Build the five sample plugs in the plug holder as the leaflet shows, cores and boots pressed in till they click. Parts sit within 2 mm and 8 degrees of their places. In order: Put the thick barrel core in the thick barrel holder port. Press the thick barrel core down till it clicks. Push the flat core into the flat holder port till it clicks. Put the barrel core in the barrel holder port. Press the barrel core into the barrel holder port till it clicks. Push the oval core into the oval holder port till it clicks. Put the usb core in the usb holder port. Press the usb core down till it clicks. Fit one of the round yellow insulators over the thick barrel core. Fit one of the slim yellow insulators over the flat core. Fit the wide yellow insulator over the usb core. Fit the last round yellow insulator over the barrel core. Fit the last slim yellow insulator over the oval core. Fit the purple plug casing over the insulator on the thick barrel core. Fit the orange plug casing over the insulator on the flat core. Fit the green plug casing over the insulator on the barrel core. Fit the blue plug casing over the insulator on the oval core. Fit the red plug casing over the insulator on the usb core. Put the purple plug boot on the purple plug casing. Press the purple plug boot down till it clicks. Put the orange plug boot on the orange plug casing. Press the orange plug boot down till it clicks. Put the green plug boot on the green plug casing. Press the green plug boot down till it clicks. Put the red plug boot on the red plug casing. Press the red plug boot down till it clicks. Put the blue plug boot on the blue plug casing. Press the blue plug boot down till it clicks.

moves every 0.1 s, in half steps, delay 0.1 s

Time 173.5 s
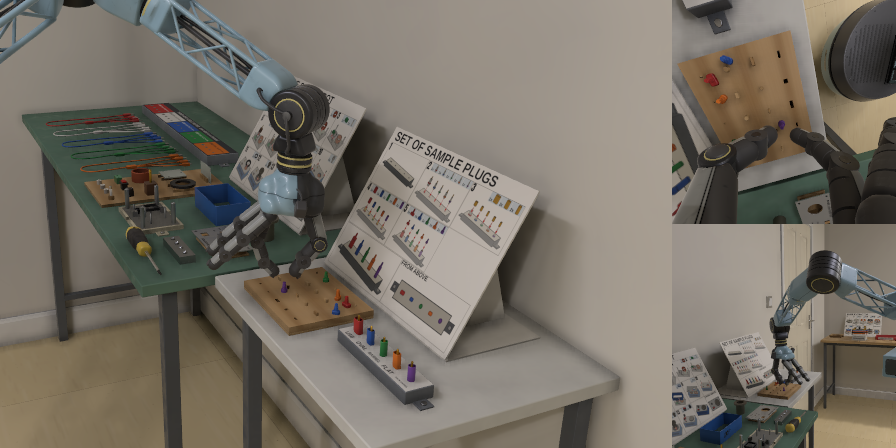C520 R485644597493600498402492483016t500479676i530625657m500518678r470625657e391521628

R500528502
R500526502
R500520500
R500514500
R500508500
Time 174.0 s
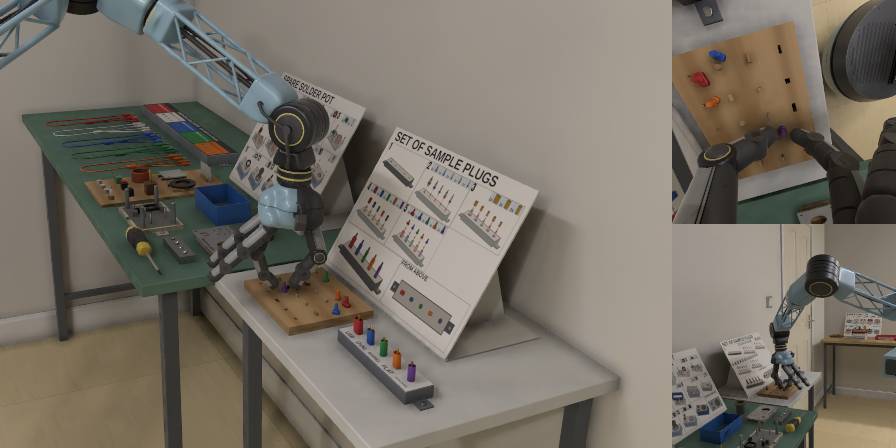C520 R485650597492600498402492483016t500479676i530625657m500518678r470625657e393525628

hold
hold
R498500500
R498498500
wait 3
Rt500503500m500496499
Rt500504500m500494499
Rt500505500m500494500
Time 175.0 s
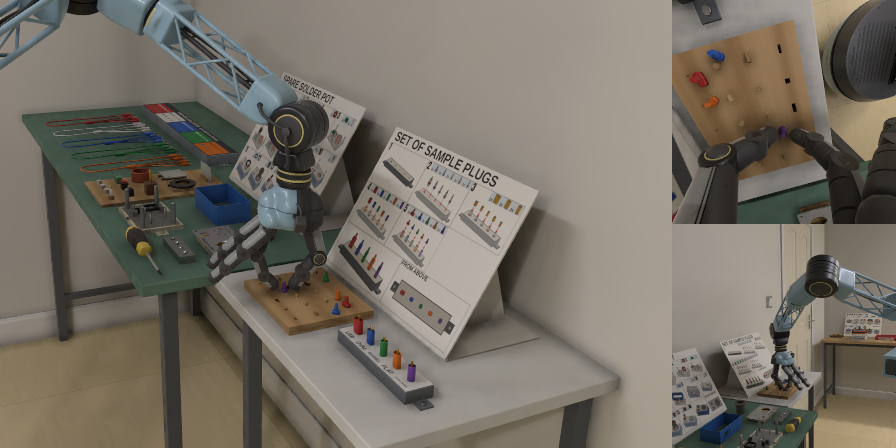C520 R485651597493600498402492483013t500480676i530625657m500517678r470625657e393525628

Rt500504500m500495500
Rt500504500m500496500
Rt500504500m500495500
Rt500501500m500498499
Rt500503498i500499501m500494497r500498502
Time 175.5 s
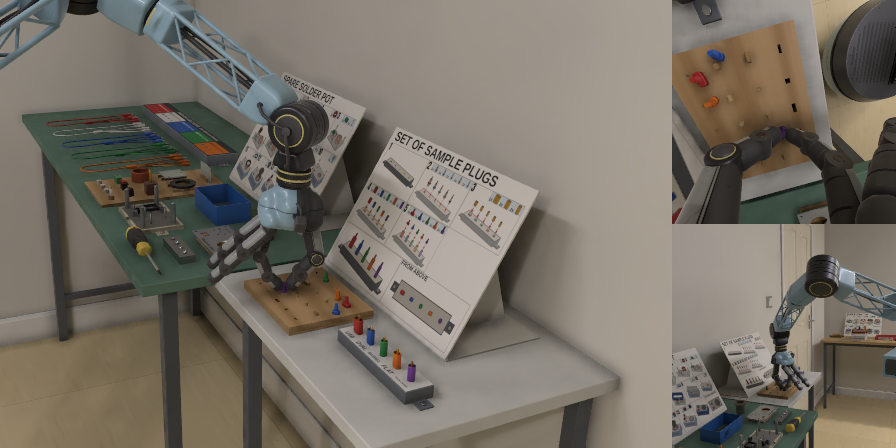C520 R485651597493600498402492483003t500485676i530625657m500511679r470625657e393525628

Rt500506497i500495504m500489495r500493506
Rt500508496i500492507m500487494
R500494500i500492507r500492506
R500484500i500492506r500492506
R500466500i500492506r500492506e490486498
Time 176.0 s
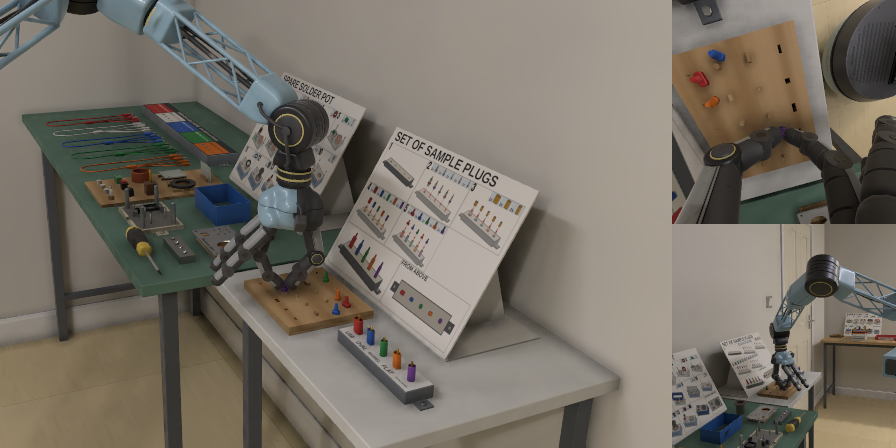C520 R485650597493600498402492483001t500486675i530617663m500510677r470617663e393524628

R500448500i500492505r500492505e484476496
R510438484i500492505r500492505e496470488
R528438456500498500500i500493504r500492505e518468478
R550454428500494500500i500492504r500492505e550480468
R564478406500488500500i500493504r500492505e576494460
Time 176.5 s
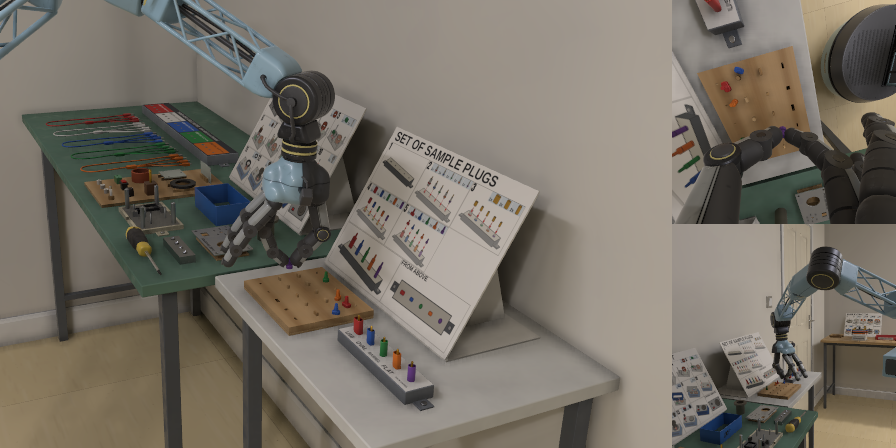C520 R488636592493600498402493482001t500486675i530606671m500510677r470605671e392518626

R572494394500484500500i500493504r500493503e588504454
R574500390500478500500i500494503r500496502e592506448
R574500392500474500500e590508444
R572500392500472500500r500497501e586508440
R572500390500470500500i500498501e584510436
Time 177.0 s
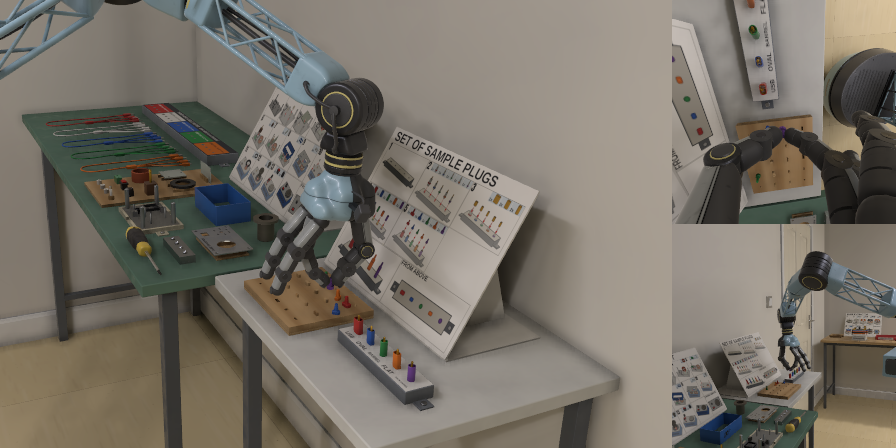C520 R509635562492600497408492462001t500486675i530596676m500510677r470597675e419519610

R572500390500468498500e580510434
R572500392500468498500e578512430
R572500392500470498500e576516426
R570500398500474498500e570518428
R560502410500478498500e560518434
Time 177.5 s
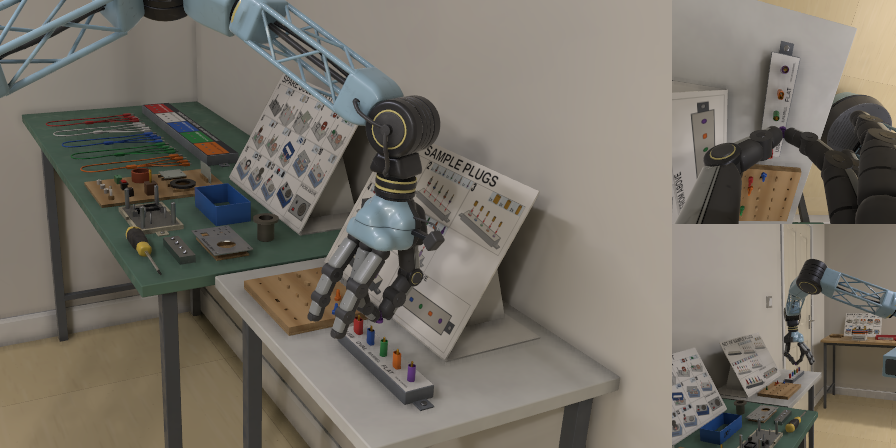C520 R526635537493600496420492440001t500486675i530595677m500510677r470594676e435521596

R546506432500482498500
R530510456500488498500
R516510478500492498500
R506504492
hold
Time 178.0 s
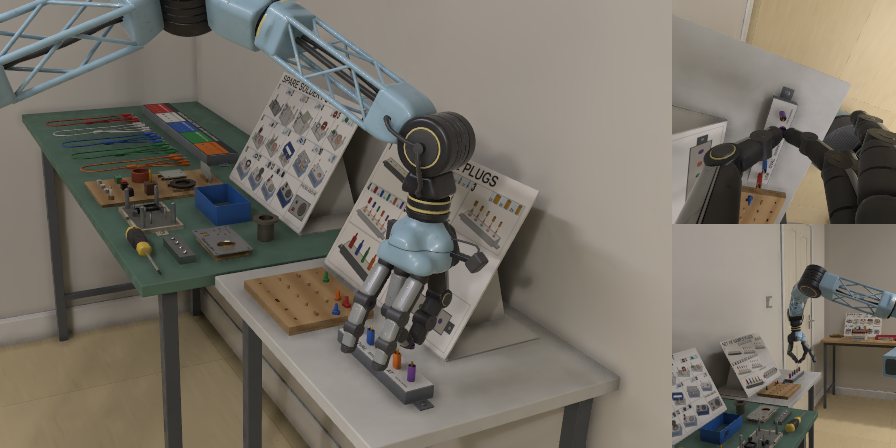C520 R535637524494600495429492430001t500486675i530595677m500510677r470594676e446525583

hold
hold
R500502498
R502506496
R502510494
R502512494
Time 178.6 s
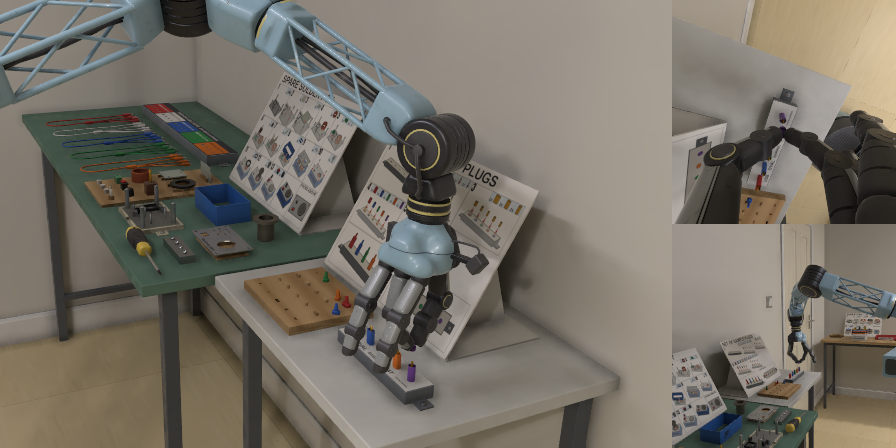C520 R535638523495600495428493431001t500486675i530595677m500510677r470594676e447525583

R502510494
R502510496
R502510496
R500510498
R500508500
